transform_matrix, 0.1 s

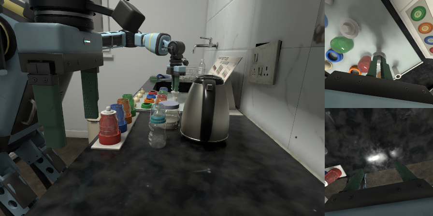R 402 -431 180, 0 1 -100, -1 -100 -1, 89. L 544 367 90, 1 0 -100, 58 -81 1, 11. Base. Camera 534 -680 276, -5 96 -27, 100 6 3
right matrix: 1.000 -0.008 0.002 0.402 -0.008 -1.000 0.012 -0.431 0.002 -0.012 -1.000 0.180; gripper: 0.089
left matrix: 0.812 0.583 0.013 0.544 0.583 -0.812 0.003 0.367 0.012 0.005 -1.000 0.090; gripper: 0.011
base: 0.000 0.000 0.000

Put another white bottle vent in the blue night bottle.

left matrix: 0.812 0.583 0.013 0.544 0.583 -0.812 0.002 0.367 0.012 0.005 -1.000 0.101; gripper: 0.000
